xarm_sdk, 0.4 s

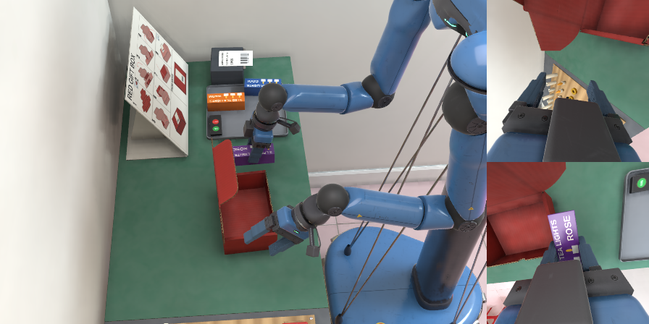R 494 -119 126, 25 0 -97, 3 -100 1, 41. L 493 220 177, 74 5 -67, -67 -4 -74, 82. Base. Camera 549 1071 1529, -1 -64 -77, -100 5 -3
right.set_servo_cartesian([494.2, -118.7, 126.0, 179.6, -14.2, 2.0])
right.set_gripper_position(371)
left.set_servo_cartesian([493.5, 220.4, 177.2, -131.8, 0.4, -86.2])
left.set_gripper_position(743)
base.move(0.0, 0.0, 0.0)

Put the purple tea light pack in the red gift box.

right.set_servo_cartesian([504.2, -15.0, 127.0, 180.3, -14.1, 3.1])
right.set_gripper_position(347)
left.set_servo_cartesian([493.6, 220.7, 177.2, -131.8, 0.3, -86.3])
base.move(0.0, 0.1, 0.0)
